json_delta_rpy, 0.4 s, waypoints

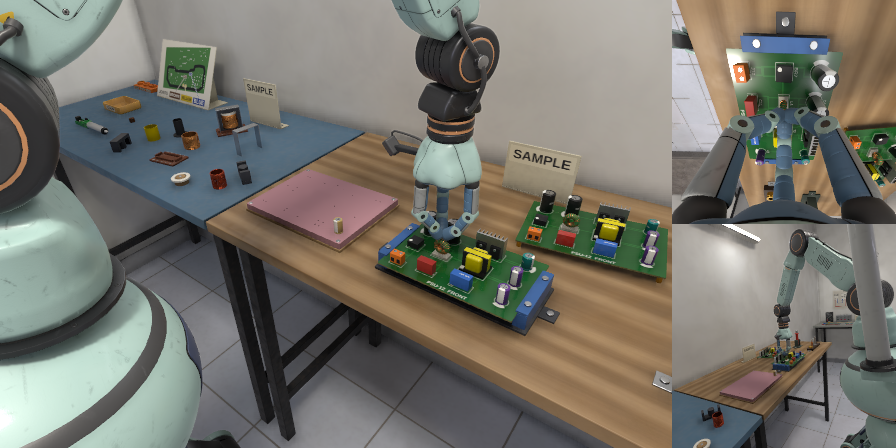R 445 -85 78, 0 0 -100, 96 -29 0, 0, tips 0 -6 147, 6 5 147, -7 5 146. Base. Camera -7 -439 467, 49 67 -55, 78 -62 -6

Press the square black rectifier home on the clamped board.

{"arm": {"position": {"x": -7.1, "y": 31.2, "z": 0.0}, "rotation": {"roll": 0.0, "pitch": 0.0, "yaw": 21.8}, "thumb": {"thumb_x": 0.0, "thumb_y": 10.5, "thumb_z": -5.0}, "index": {"index_x": -12.6, "index_y": -8.8, "index_z": -7.5}, "middle": {"middle_x": 11.7, "middle_y": -7.3, "middle_z": -6.6}}, "base": {"forward": 0.1, "left": -0.1, "turn_left": 0.0}}
